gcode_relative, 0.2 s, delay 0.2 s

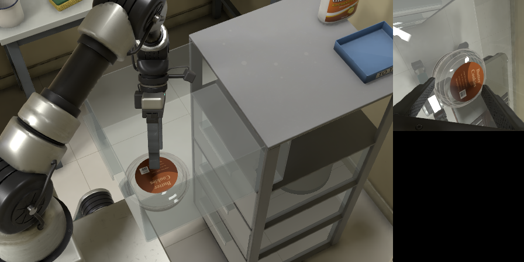R 343 183 89, -24 -47 -85, -39 -76 53, 100. Camera 87 -554 1269, 26 52 -81, 89 -46 -1

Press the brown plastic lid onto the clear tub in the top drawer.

G91 G1 X-5.0 Y-9.6 Z-3.7 A7.1 B-3.4 C-0.2 S50.4
